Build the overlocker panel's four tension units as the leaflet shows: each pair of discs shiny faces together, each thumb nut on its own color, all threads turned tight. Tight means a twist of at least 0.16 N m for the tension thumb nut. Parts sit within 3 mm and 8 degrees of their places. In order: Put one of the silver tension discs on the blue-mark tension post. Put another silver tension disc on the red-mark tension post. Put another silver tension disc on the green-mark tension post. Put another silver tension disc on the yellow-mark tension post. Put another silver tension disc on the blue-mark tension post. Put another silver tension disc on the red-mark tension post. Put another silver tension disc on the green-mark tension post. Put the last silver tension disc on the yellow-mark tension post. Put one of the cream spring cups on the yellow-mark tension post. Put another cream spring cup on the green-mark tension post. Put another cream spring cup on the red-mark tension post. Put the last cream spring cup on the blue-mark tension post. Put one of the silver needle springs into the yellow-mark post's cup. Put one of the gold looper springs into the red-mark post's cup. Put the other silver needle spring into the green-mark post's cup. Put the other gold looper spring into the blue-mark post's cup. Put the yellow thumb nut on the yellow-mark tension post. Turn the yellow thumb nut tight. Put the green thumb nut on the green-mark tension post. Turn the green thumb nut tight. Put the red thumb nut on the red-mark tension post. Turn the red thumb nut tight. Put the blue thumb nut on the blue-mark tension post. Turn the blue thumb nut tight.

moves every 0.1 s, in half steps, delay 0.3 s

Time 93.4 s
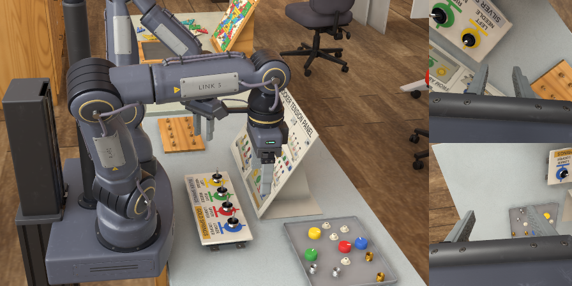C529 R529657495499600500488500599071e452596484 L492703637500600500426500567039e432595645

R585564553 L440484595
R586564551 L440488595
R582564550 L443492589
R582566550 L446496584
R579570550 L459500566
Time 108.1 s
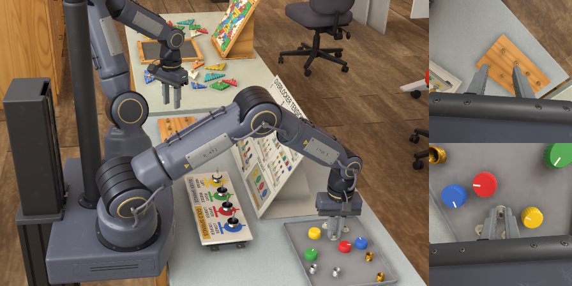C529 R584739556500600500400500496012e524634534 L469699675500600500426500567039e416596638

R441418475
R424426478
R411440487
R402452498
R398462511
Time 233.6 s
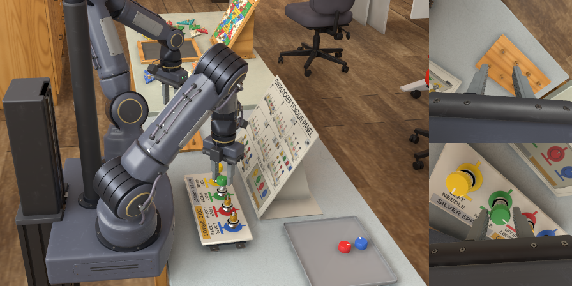C529 R509722597500600500583500444039e505612537 L469699675500600500426500567039e416596638

hold
R499498499
hold
hold
hold
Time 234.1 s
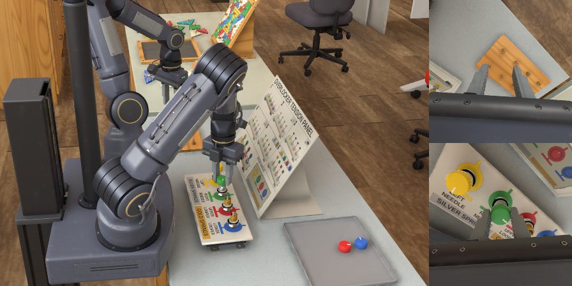C529 R509722597500600500583500444031e505612537 L469699675500600500426500567039e416596638

R499498499500546500500
R499498499500592500500e469482521
R499498499500614500500
R499498499500618500500
R499498499500618500500
R499498499500616500500e458484527
R499498499500618500500
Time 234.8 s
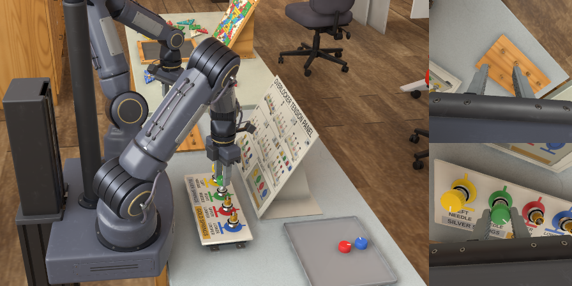C529 R509722597500600500525500403031e498608542 L469699675500600500426500567039e416596638

R499498499500618500500
R500498497500618500500
R500498497500618500500
R500498497500618500500e456492530
R500498497500618500500
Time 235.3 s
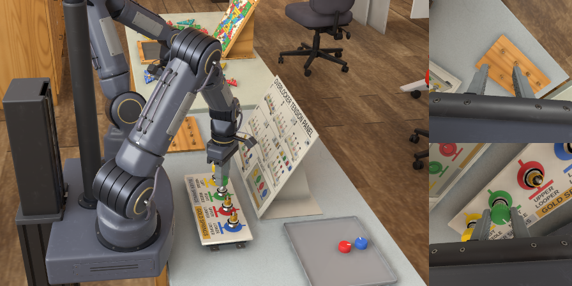C529 R509722597500600500430499429031e489605548 L469699675500600500426500567039e416596638

R499498499499616499500
R499498499499616499500
R499498499500616500500
R499498499500618500500
R497498497500618500500e453506535
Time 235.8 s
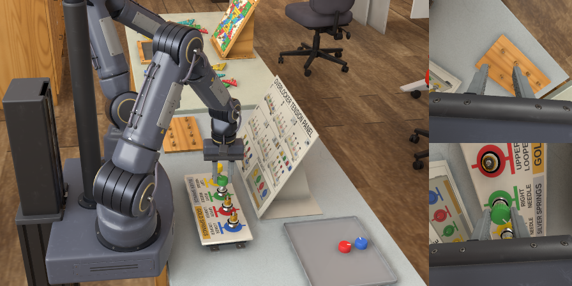C529 R509722597500600500401500515031e478604556 L469699675500600500426500567039e416596638

R497498497500616500500
R497498497500618500500
R499498499500618500500
R499498499500616500500
R499498499500616500500
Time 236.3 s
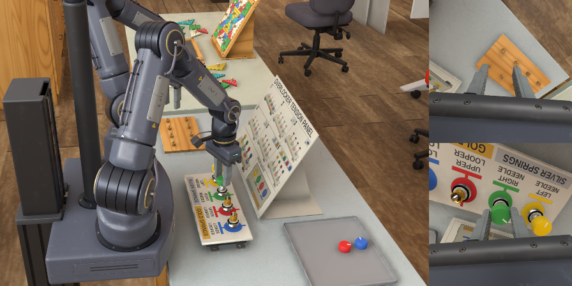C529 R509722597500600500462500593031e467606564 L469699675500600500426500567039e416596638

R499498499500618500500e451524537
R499498499499616499500
R499498499499616499500
R499498499500618500500
R499498499500618500500
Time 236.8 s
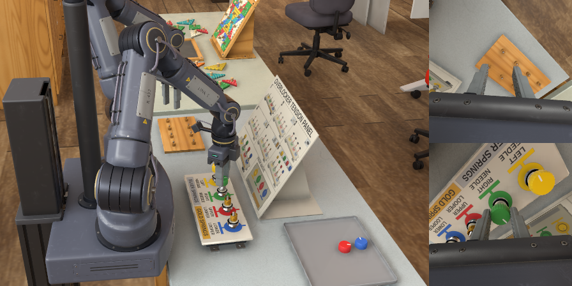C529 R509722597500600501560500580031e456611572 L469699675500600500426500567039e416596638

R499498499500614500500e461536532
R499498499500616500500
R499498499500610500510
R499498499500572500508
R499498499500530500500
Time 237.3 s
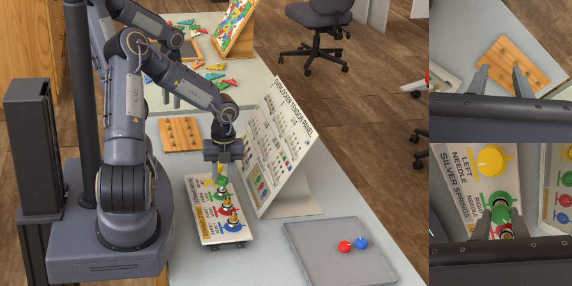C529 R509722597500600500598500479031e446619580 L468699675500600500426500567039e416596638

hold
hold
hold
hold
hold
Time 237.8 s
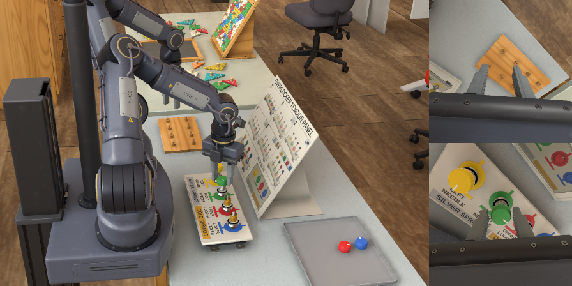C529 R509722597500600500586500450039e444622582 L468699675500600500426500567039e416596638

hold
R500500497500454500500
R500500497500408500500e524474481
R500498497500386500500
R498498496500384500500
R499498499500380500500e536468471
R499500499500382500500
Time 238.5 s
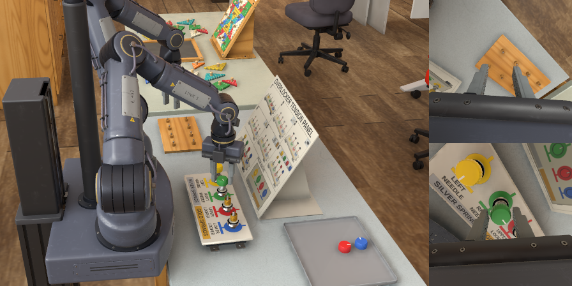C529 R509722597500600500600500497039e448618579 L468699675500600500426500567039e416596638

R499498499500384500500
R499498499500382500500
R500498497500382500500
R500500497500382500500e540482469
R499500499500382500500
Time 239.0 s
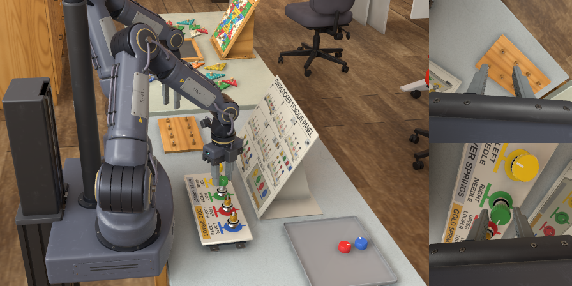C529 R509722597500600500553500585039e458610571 L468699675500600500426500567039e416596638

R499498499500384500500
R499498499500384500500
R500498497500384500500
R499498499500384500500e540494472
R499498499500382500500
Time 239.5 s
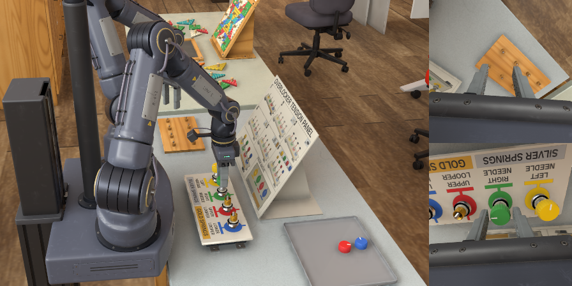C529 R509722597500600500463500593039e469605562 L468699675500600500426500567039e416596638

R499500499500384500500
R498500496500384500500
R498500496500386500500
R499498499500382500500e538502475
R499498499500382500500
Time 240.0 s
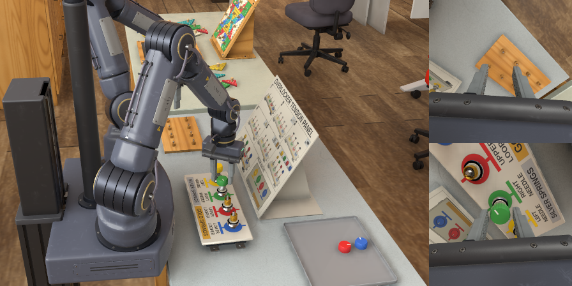C529 R509722597500600500400500506039e480604554 L469699675500600500426500567039e416596638

R499498499500384500500
R498500496500382500500
R500500497500384500500
R499498499500384500500e535512475
R499498499500382500500
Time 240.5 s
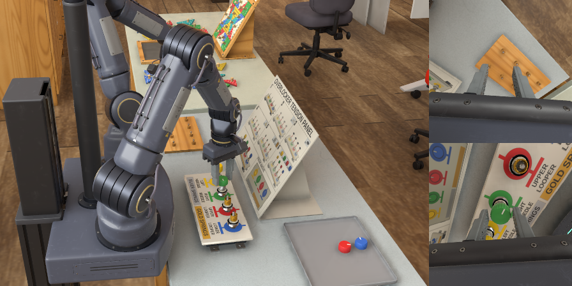C529 R509722597500600500436500423039e490605547 L469699675500600500426500567039e416596638

R497500497500382500500
R498500496500382500500
R499500499501384501500e535516478
R499498499501392501500
R499498499500430500500
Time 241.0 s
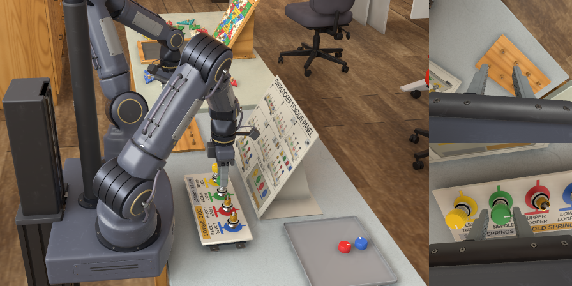C529 R509722597500600499544499410039e500609541 L469699675500600500426500567039e416596638

R498500496500472500500
hold
R499498499501500499482
R499498499
hold
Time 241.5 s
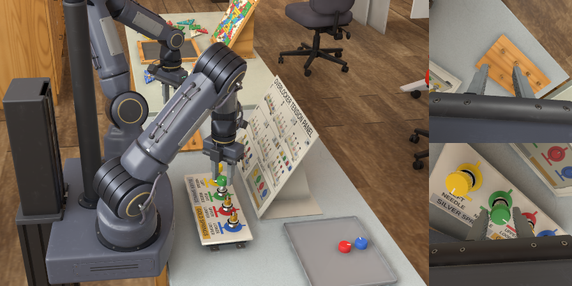C529 R509722597500600500583500444039e504612538 L469699675500600500426500567039e416596638

hold
hold
hold
hold
hold
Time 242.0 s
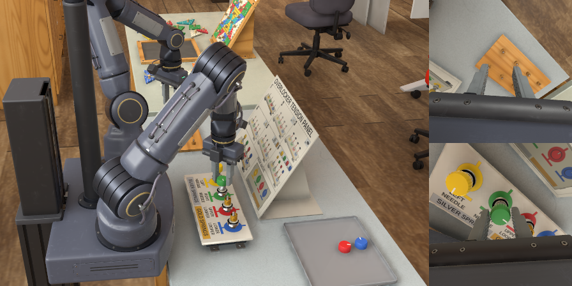C529 R509722597500600500583500444031e504611538 L469699675500600500426500567039e416596638

R497498497500546500500
R497498497500592500500
R497498497500616500500
R497498497500616500500
R497498497500616500500
R497498497500618500500e458484527
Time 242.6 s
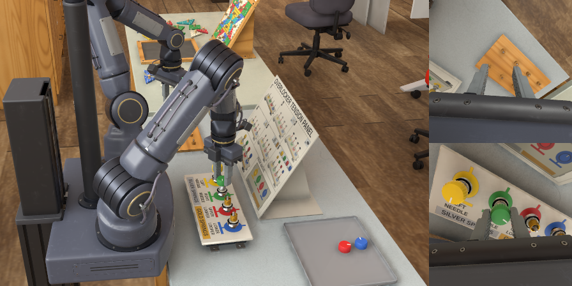C529 R509722597500600500553500415031e500609541 L469699675500600500426500567039e416596638

R497498497500618500500
R499498499500618500500
R499498499500616500500
R499498499500618500500e458492529
R499498499500618500500
